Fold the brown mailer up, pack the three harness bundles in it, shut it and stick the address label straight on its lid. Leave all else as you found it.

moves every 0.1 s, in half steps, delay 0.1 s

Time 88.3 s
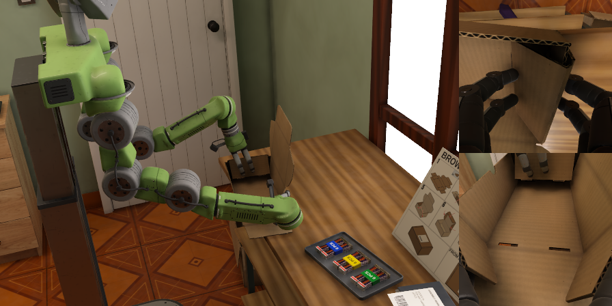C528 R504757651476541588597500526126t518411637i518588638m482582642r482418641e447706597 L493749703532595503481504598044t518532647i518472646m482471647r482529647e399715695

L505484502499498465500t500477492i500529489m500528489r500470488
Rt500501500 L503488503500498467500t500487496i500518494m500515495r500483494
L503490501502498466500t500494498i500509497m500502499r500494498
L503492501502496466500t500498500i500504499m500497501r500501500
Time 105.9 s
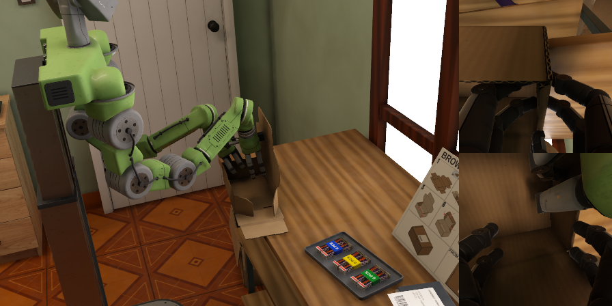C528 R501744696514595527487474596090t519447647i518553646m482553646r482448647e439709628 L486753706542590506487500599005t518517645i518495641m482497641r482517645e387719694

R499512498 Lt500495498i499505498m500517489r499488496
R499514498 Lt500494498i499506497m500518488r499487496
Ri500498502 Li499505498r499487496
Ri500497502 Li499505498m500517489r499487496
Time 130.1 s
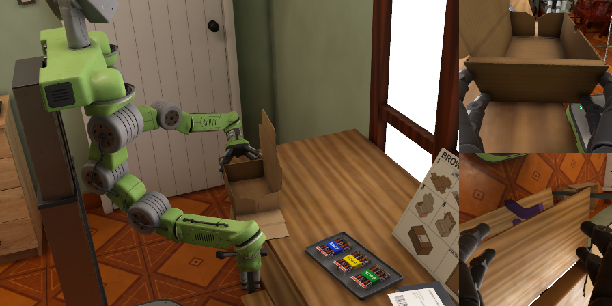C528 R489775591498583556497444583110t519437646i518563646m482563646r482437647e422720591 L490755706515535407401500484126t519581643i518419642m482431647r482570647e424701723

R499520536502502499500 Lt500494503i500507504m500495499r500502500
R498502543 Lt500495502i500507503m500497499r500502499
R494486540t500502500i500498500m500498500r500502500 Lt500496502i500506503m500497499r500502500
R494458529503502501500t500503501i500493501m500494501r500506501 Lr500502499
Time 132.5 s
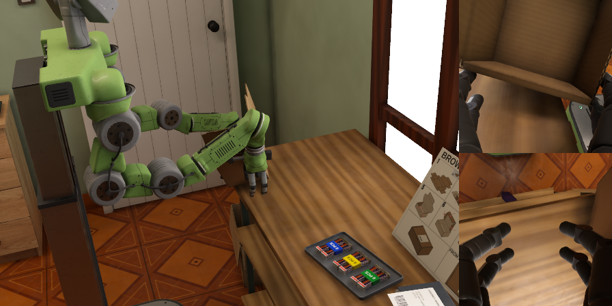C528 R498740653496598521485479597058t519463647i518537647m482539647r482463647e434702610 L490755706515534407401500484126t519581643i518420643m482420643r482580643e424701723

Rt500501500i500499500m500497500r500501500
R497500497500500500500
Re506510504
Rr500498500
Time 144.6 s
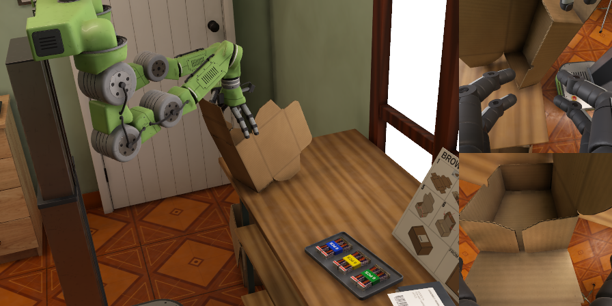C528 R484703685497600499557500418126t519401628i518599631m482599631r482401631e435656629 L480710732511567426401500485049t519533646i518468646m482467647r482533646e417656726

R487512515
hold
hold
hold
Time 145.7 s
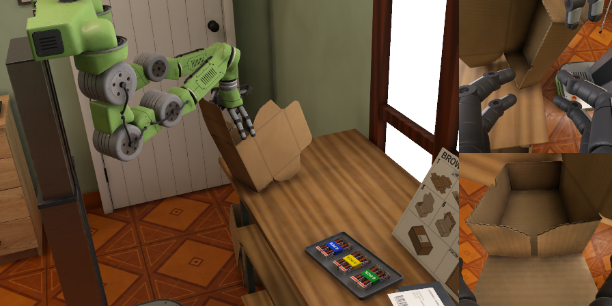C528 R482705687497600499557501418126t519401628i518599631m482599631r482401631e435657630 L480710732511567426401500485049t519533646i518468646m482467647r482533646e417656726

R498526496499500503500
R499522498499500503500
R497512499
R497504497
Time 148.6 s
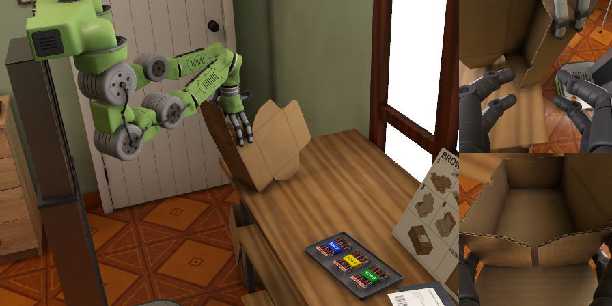C528 R482710687495600497558500419126t518418641i518580641m482580642r482419642e436658631 L480710732511567426401500485049t519533646i518468646m482467647r482533646e417656726

R504500498500490500500t500517506i500475508m500470508r500533509
R504500498500486500500t500518506i500474508m500468508r500535508
R505500497500482500500t500519507i500472509m500466509r500536509e507496506
R506500499500480500500t500520507i500471509m500464509r500538509
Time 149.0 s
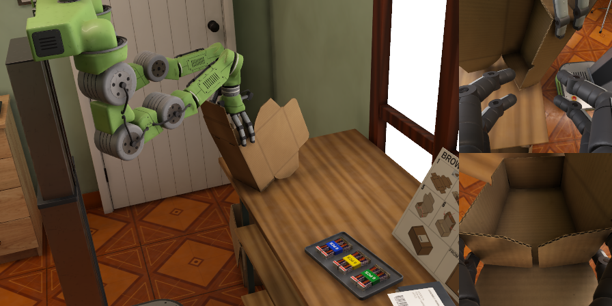C528 R484710687495600497565501424126t518419641i518580641m482580642r482419642e437658631 L480710732511567426401500485049t519533646i518468646m482467647r482533646e417656726

R508500498500480500500i500469509m500463509r500540509
R511500499500478500500t500521507i500468509m500461509r500541509
R511498499500474500500
R510500498499472498500
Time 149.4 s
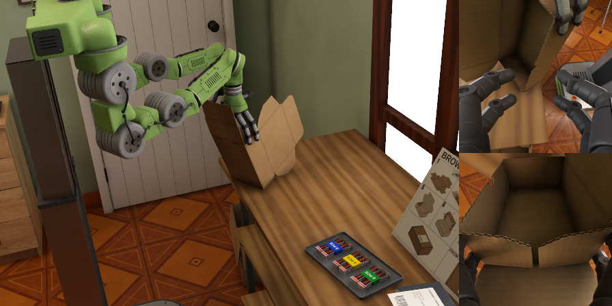C528 R486710688496600496576501436126t518419641i518580641m482580642r482420642e438658632 L480710732511567426401500485049t519533646i518468646m482467647r482533646e417656726

R509500496501472497500
R510500493504472498500m500460509r500542509
R508502488505470497500
R508502483508470494500
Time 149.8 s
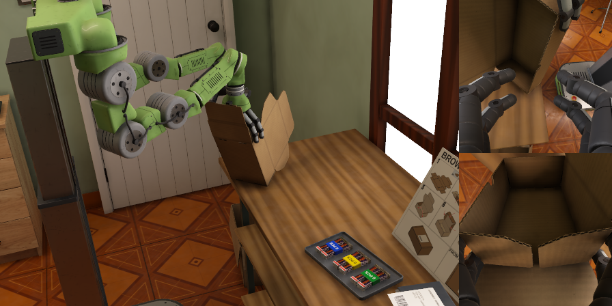C528 R488710687498600498588501453126t518419642i518580641m482580642r482420642e438660631 L480710732511567426401500485049t519533646i518468646m482467647r482533646e417656726

R508504479511470495500
R508506474513470494500
R509508472515470495500
R512510468518470496500
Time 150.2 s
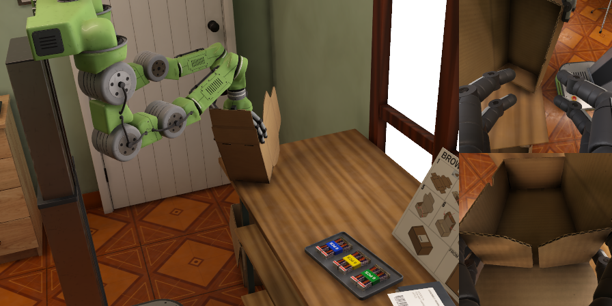C528 R490711683501600506597500475126t518419642i518580641m482580642r482420642e436667625 L480710732511567426401500485049t519533646i518468646m482467647r482533646e417656726

R516512464520470495500
R518516463522472496500m500459509
R519520460523474498500
R521522459524474500500
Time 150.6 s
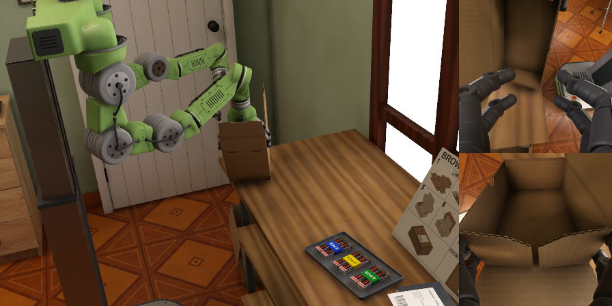C528 R494715676500598522600500497126t518419642i518580641m482580642r482420642e434673616 L480710732511567426401500485049t519533646i518468646m482467647r482533646e417656726

R523526459525476502500
R524530460528478503500
R524534460528482503500
R524536460528484503500
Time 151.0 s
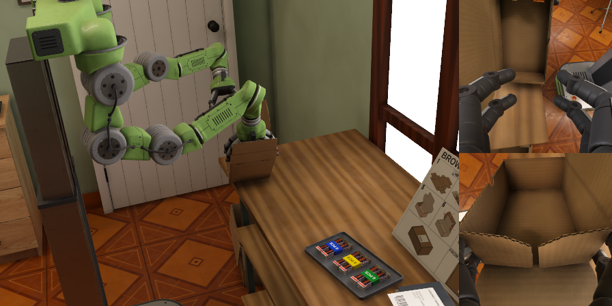C528 R499721669494591540599501514126t518419642i518580641m482580642r482420642e435678610 L480710732511567426401500485049t519533646i518468646m482467647r482533646e417656726

R522538461529486504500t501520506i500469508m500458508r500543508
R519540465527488505500
R515542466527490505500
R511544466528494507500
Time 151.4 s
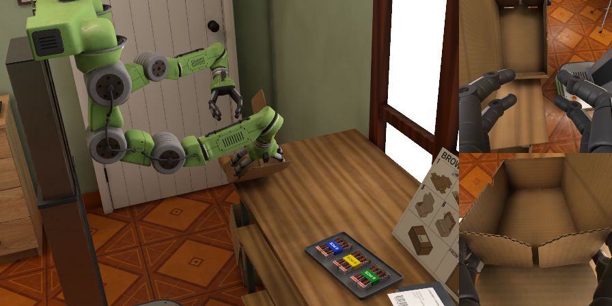C528 R504729662485581557597500524126t519419641i518580641m482580642r482420642e439682605 L480710732511567426401500485049t519533646i518468646m482467647r482533646e417656726

R506544466528498507500
R502542471527498505500
R498542472524500504500
R497542475522500505500 L497500495
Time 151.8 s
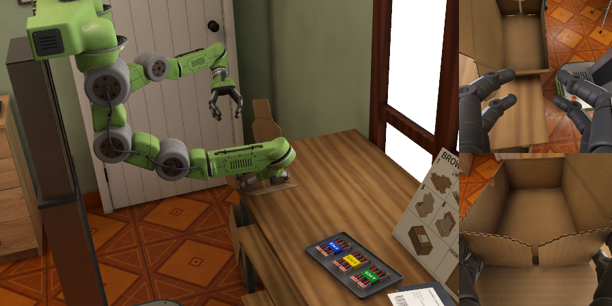C528 R505738656480567572596500527126t519419641i518580641m482580642r482420642e442685601 L480710732511567426401500485049t519533646i518468646m482467647r482533646e417656726

R497542479522500505500i500470509m500457509r500544509e514504491 L501502478505498502500e491518480
R496540482520500506500 L505504454510496502500
R496536482518500505500 L507506429514494502500
R495530485515500504500 L509510410519492502500
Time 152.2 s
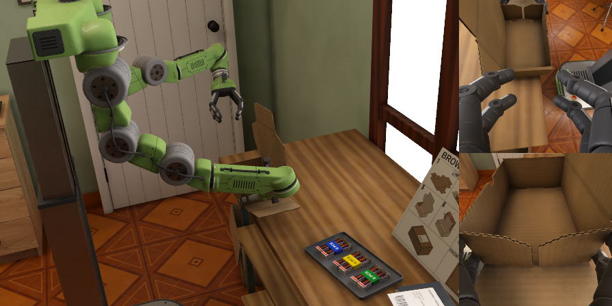C528 R505747652477554581596500527126t519419641i518580641m482580642r482420642e447686599 L481711726512571430401500483049t519533646i518468646m482467647r482533646e413660718

R495528489515500504500 L510512403520490504500
R496524491512502503500 L510512403520490504500
R497520493510502502500 L515512403518492505500
R497516497507500501500 L518514406515494504500
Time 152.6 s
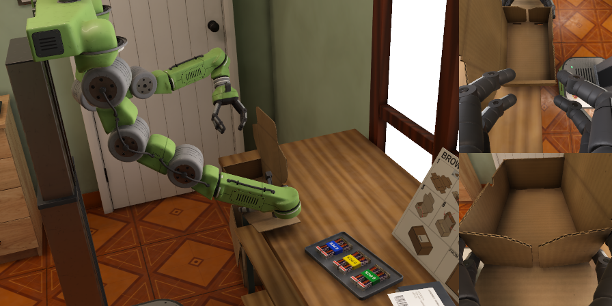C528 R504753650476544587596500526126t519420641i518580641m482580642r482420642e452687597 L484714705514581443403500476049t519533646i518468646m482467647r482533646e406665705

R497510499504500500500 L526518409510494502500
R497504499503500501500t500519506i500471508m500456508r500545508 L532520412506496499500
L537522419
L537520428
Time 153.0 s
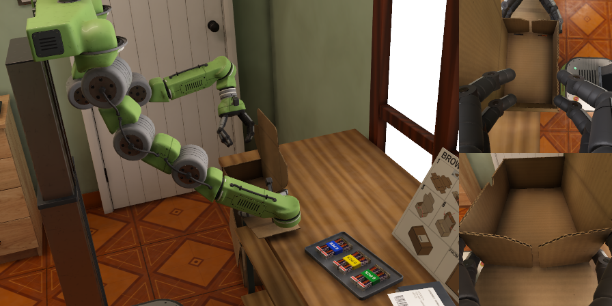C528 R504755649476541588596500527126t519419641i518580641m482580642r482420642e454687596 L490718686514585450404500473049t519533646i518468646m482467647r482533646e407668699

Re498506501 L531516444
L521512459
R497498499 L509506481
L500500496
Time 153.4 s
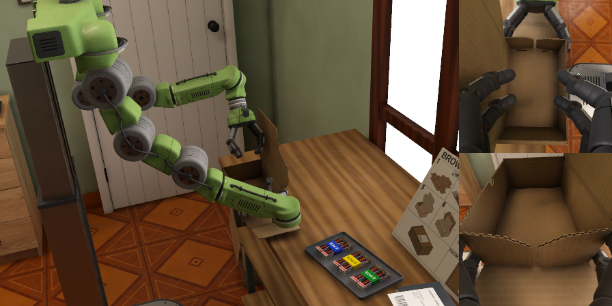C528 R504755649476541588596500527126t519419641i518580641m482580642r482420642e454688596 L496722674514585449404500473049t519533646i518468646m482467647r482533646e410669697

L498498501500500500500
hold
hold
hold
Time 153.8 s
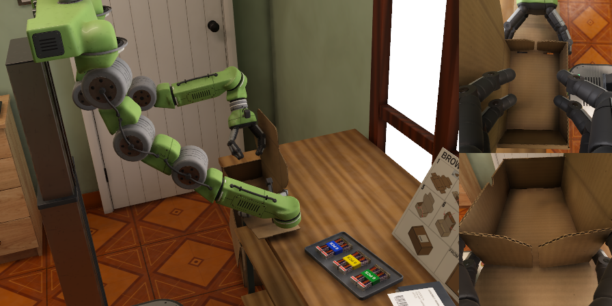C528 R504755649476541588596500527126t519419641i518580641m482580642r482420642e454687596 L497722674514585449404500473049t519533646i518468646m482467647r482533646e411669697

hold
R496498502
R497498503t500518506i500472508m500455508 L496498502
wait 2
L498500501
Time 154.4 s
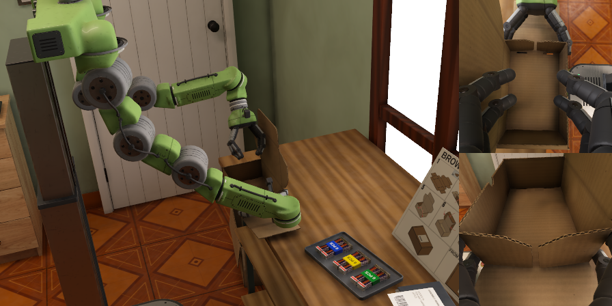C528 R504755650476541588596500527126t519419641i518580641m482580642r482420642e454687597 L496722675514585449404500473049t519533646i518468646m482467647r482533646e411669697

hold
Rt500509503i500487505m500477507r500523507
R496500500t501500500i500500501m500500501r500500501
Rt500499500i500501500m500501500r500499500
Rt500499499i500501499m500501499r500499499
R502496490t500499499i500501499m500501499r500499499
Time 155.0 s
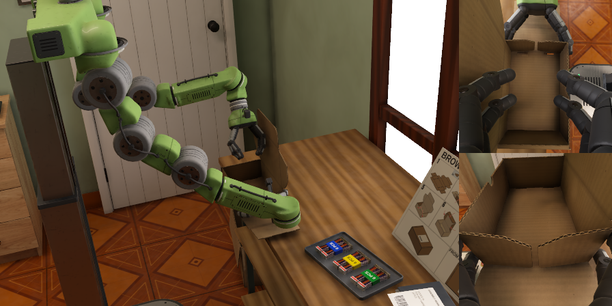C528 R503755650476541588596500527126t519417640i518583640m482582642r482417641e454688596 L496722675514585449404500473049t519533646i518468646m482467647r482533646e411669697

R507490468t500498498i500502498m500502497r500498498
R511482448t500508504i500492504m500488505r500513505
R512476439t500518509i500477509m500472510r500529510
R507464430t500527509i500463510m500459510r500541510
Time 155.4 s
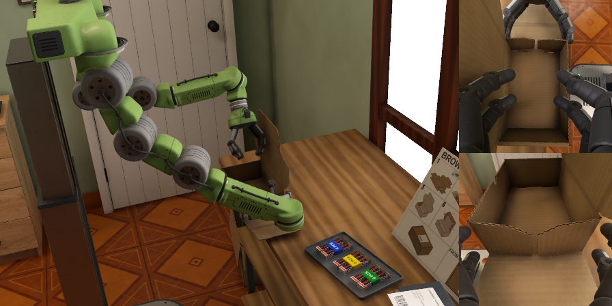C528 R506752640476541588596500526126t519424643i518577643m482573645r482427645e456685592 L497722675514585449404500473049t519533646i518468646m482467647r482533646e411669697

R505450421499498498500t500493498i500508498m500509497r500491498
R501452422498492492500t500490498i500515497m500517496r500484497
R498466433498484481500t500493499i500514499m500517497r500485497
R495482447496480473500t500509502i500494502m500496500r500503500
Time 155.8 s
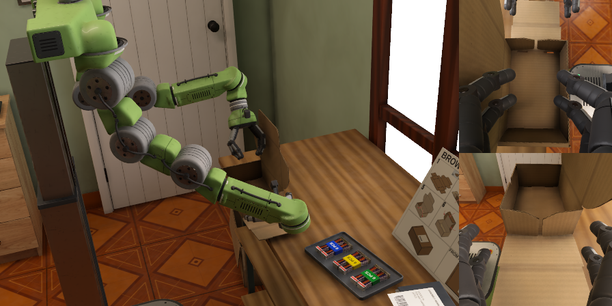C528 R507744624475543586595493531126t519424645i518578644m482574646r482427646e456681586 L496722674514585449404500473049t519533646i518468646m482467647r482533646e411669697

R495494460495478471500t500510501i500489502m500493500r500509500
R492500468495478471500t500507500i500489501m500495500r500504500
R493500470495478469500i500496500m500496500r500503500
R493500470495478469500i500496500m500496500r500503500
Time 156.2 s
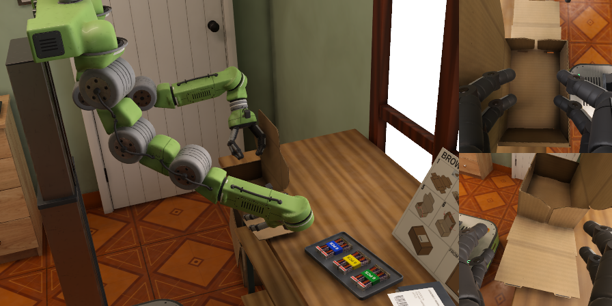C528 R506744616472552581585474546114t519435646i518565647m482566647r482434647e454681585 L497722675514585449404500473049t519533646i518468646m482467647r482533646e411669697

R493498470495478471500t500502500
R491500471495478471500t500504502i500491502m500490502r500509502
R493502470497478470500t500516502i500474502m500474502r500525502
R494500472497478470500t500501500i500497500m500497500r500502500
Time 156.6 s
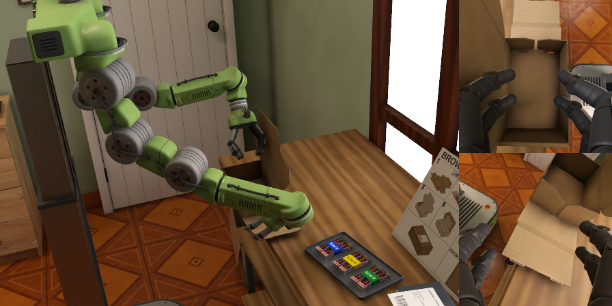C528 R505744609472561574569458560099t519441648i518555649m482555648r482445649e452682584 L496722674514585449404500473049t519533646i518468646m482467647r482533646e411669697

R491500471495478471500t500496498i500508498m500508498r500492498
R493500470495478471500
R493502470495478471500r500492498
R491502471495480471500t500499500
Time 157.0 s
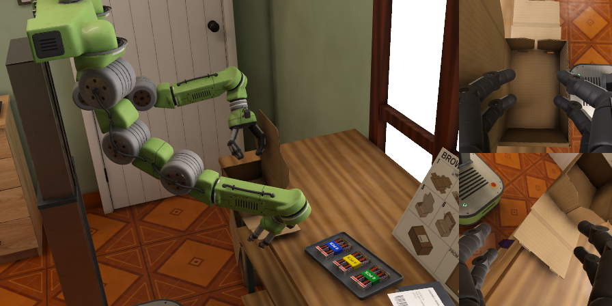C528 R504745602475569568548448571109t519437646i518562647m482561647r482438647e448685584 L496722675514585449404500473049t519533646i518468646m482467647r482533646e411669697

R491500471495480471500
R491500471495478469500m500501500
R491500471495478469500
R491502471495478471500
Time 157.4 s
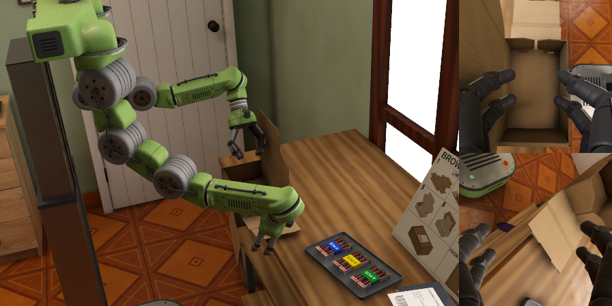C528 R502745595481576562523442578110t519437647i518563647m482563646r482437646e443688584 L496722674514585449404500473049t519533646i518468646m482467647r482533646e411669697

R493502470495478471500
R493500470495480471500
R492500473496480473500
R494500477498484477500
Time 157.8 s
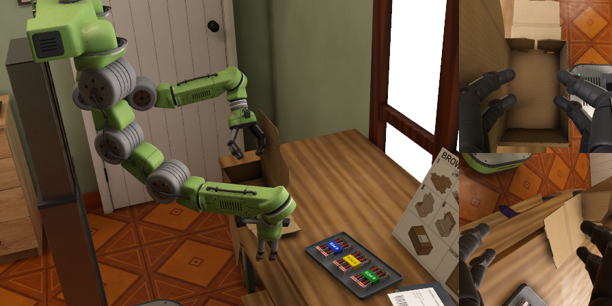C528 R501746589488581557498442582110t519437647i518563647m482563646r482437646e438691584 L497722674514585449404500473049t519533646i518468646m482467647r482533646e411669697

R494500483499488483500
R496502491498492490500
hold
R498498501
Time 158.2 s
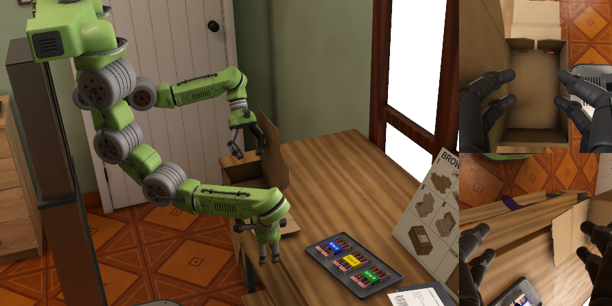C528 R501747586492583556488444582110t519437647i518563647m482563646r482437646e437693584 L496722674514585449404500473049t519533646i518468646m482467647r482533646e411669697

hold
hold
R498502501e500508500 L496502502
R498512501e500518500 L496512502
R498526501e500532500 L498526501e502526499
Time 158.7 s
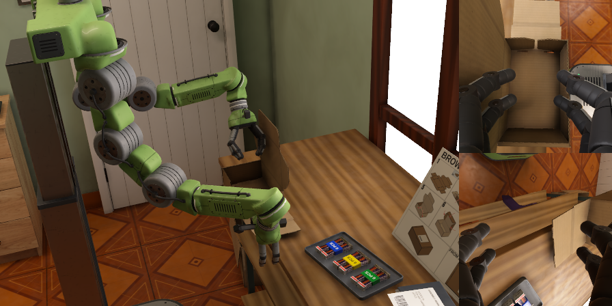C528 R501748586492583555488444582110t519437647i518563647m482563646r482437646e436694584 L496723675514585449404500473049t519533646i518468646m482467647r482533646e411671697

R498538501e500544500 L498538501e503538501
R498550501e500552500 L498550501e502550499
R498558501e502552499 L498558501e500554500
R498556501e500550500 L498558501e500552500
